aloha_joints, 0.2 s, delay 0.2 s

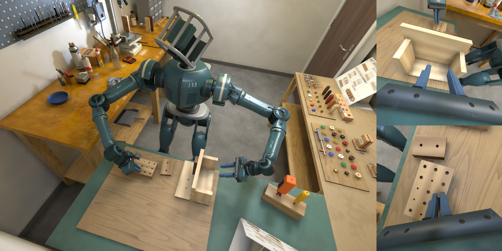R joints 79 35 -93 79 -72 75 -82, 486 -122 64, -22 36 -91, 86 51 -1, 7. L joints 52 79 -62 93 -41 73 -89, 415 310 159, 3 -82 -57, -100 -3 0, 40. Torso joints 390. Base. Camera 905 227 978, -66 -14 -74, -27 96 5
[0.912, 1.378, -1.081, 1.630, -0.714, 1.268, -1.547, 0.36, 1.371, 0.612, -1.618, 1.380, -1.262, 1.301, -1.424, 0.06, 0.390, 0.000, 0.000, 0.000]

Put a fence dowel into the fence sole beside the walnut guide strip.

[0.912, 1.379, -1.081, 1.630, -0.714, 1.268, -1.547, 0.36, 1.389, 0.614, -1.610, 1.392, -1.255, 1.317, -1.410, 0.00, 0.390, 0.000, 0.000, 0.000]
